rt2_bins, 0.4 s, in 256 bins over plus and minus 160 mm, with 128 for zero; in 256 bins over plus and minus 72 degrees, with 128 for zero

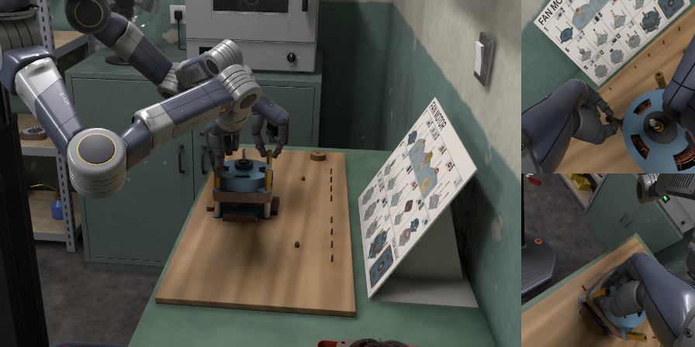R 438 -58 129, 0 0 -100, -38 92 0, 2, tips 15 34 124, 15 60 126, 6 43 74, -10 40 66, -21 39 59. L 543 57 128, 0 -1 -100, -99 13 0, 2, tips 15 -34 124, 16 -58 125, 7 -44 74, -10 -40 66, -21 -39 59. Base. Camera 635 -1278 643, -8 92 -39, 100 9 2

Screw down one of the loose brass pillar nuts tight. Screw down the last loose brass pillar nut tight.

0 128 128 129 128 128 96 253 130 139 124 131 116 123 128 128 124 128 128 125 129 129 124 127 128 128 129 128 95 255 128 120 125 130 136 125 128 128 125 128 128 124 129 127 125 128 128 128
